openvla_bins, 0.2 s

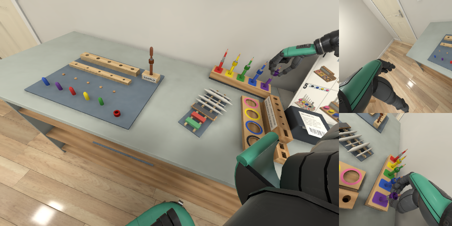R 486 -185 602, -6 58 81, -81 -51 30, 14, tips 15 31 124, 24 59 126, 6 62 125, -10 43 56, -22 41 51. L -440 -158 -37, -12 64 76, 75 56 -35, 96, tips 15 12 123, 21 -106 124, 4 -106 125, -13 -107 122, -28 -104 102. Base. Head -32 39. Camera 1211, 12 -64 -76

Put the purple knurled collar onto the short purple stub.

127 134 134 128 128 128 0 128 128 128 128 128 128 128 128 128 128 128 128 128 128 128 128 128 128 128 128 128 255 128 128 128 128 128 128 128 128 128 128 128 128 128 128 128 128 128 128 128 128
